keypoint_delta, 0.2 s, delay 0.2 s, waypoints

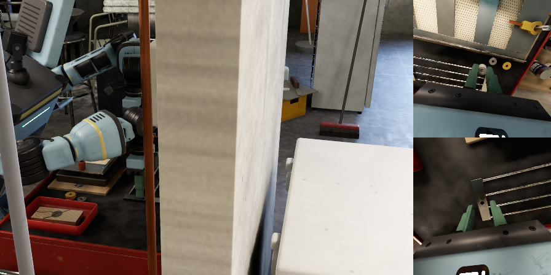R -172 760 1352, 1 100 0, 21 0 98, 36. L -219 692 1624, -1 100 -1, 22 1 97, 19. Base. Camera 798, 1 40 91, 100 -1 0

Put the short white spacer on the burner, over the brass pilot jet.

R500499500500501501500501501 L445476577498499495500500504 B500501500
